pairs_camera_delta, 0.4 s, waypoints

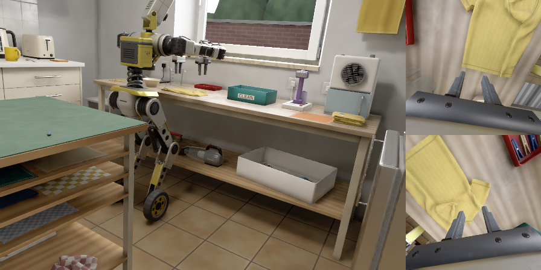R -3 -458 2259, -5 92 38, 79 -20 58, 40. L -192 -490 2363, -8 96 28, -53 19 -83, 38. Base. Camera 1121, 8 -96 -28

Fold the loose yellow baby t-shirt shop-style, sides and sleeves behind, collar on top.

R: position x=-2 y=+16 z=+30 rotation rx=-0.8 ry=-22.8 rz=-10.4 | L: position x=+1 y=+14 z=+19 grip=-3 | base forward=+0 left=+0 turn_left=+0.0
